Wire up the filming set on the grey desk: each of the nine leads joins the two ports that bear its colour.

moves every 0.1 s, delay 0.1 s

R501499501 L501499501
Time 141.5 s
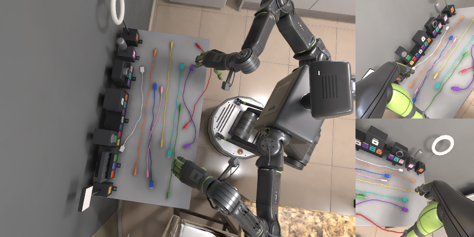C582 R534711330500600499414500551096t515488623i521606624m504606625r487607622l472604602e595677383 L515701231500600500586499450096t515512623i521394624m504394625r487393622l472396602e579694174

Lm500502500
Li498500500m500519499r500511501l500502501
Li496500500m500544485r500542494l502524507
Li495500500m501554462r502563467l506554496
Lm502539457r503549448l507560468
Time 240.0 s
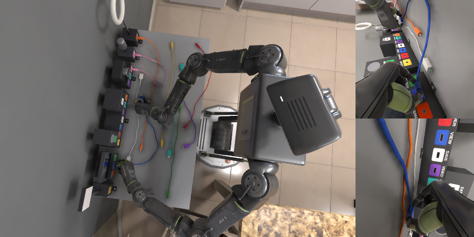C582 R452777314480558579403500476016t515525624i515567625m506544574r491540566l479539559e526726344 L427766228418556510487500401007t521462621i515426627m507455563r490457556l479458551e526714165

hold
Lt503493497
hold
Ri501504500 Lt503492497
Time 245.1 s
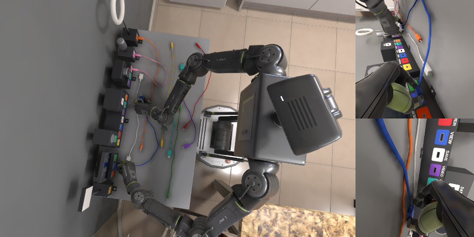C582 R452777314481558579403500476017t515525624i515569625m506544574r491540566l479539559e526726343 L429767229424562518477500403007t516469624i515439625m506455563r490458556l478458551e525716167

Li502514495
hold
Lt499486496i502515495
Lt500484495i503516494
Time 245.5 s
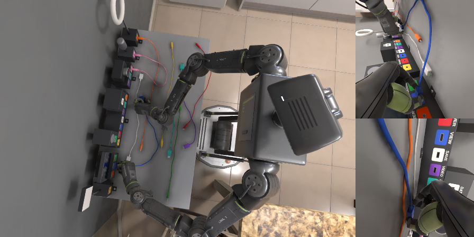C582 R452777314480558579403500476017t515525624i515569626m506544574r491540566l479539559e526726343 L429767229424562518476500403007t516469624i516440625m506455562r490458556l478458551e525716167

L499498500500503500500
L498497499500507500500
L497496499500507501500
Ri501502500 L495496500
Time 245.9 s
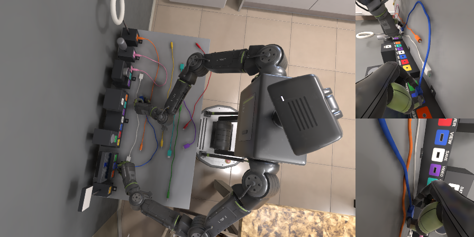C582 R452777314480558579403500476017t515525624i515569626m506544574r491540566l479539559e526726343 L429766228425562523470500404007t517469624i516440625m506455562r490458556l478458551e524717168

L494497500500500501500t499482494i502517494
L492496501
L491496500500499502500
L490497500i503518493
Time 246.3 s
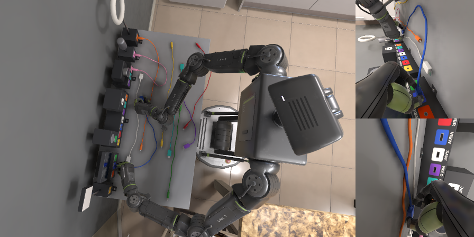C582 R452777314480558579403500476018t515525624i515570625m506544574r491540566l479539559e526726343 L428765228425562524469500405006t517469624i516440625m506455562r490458556l478458551e523717169

L488497500
Ri501500500 L487496499500498502500t500482494
Ri500499500 L487496499t500481494i504520493
Lt500478492i504523491
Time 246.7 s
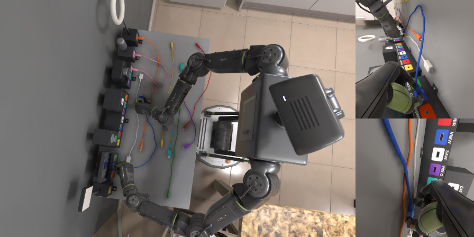C582 R453777315480558579403500476018t515525624i515571626m506544574r491540566l479539559e526726343 L427765228425561524469499405006t518468624i516439625m506455562r490458556l478458551e522717170

Ri500498500 Lt500476491i504525490
hold
Lt499477491
Ri501498500 L488498500i504524490
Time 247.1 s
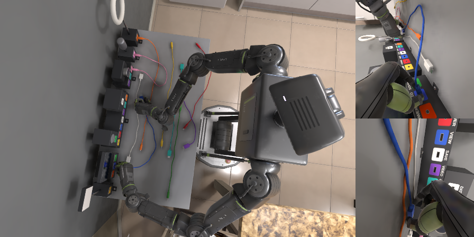C582 R453777314481558579403500476018t515525624i515571626m506544574r491540566l479539559e526726343 L427765228425561524469499405005t519467624i515439625m506455562r490458556l478458551e522717170

Ri501497500 L488499500
L489503500t499479492i502524490
L491503500t496473489i492526488
L492503500t497462481i493534481
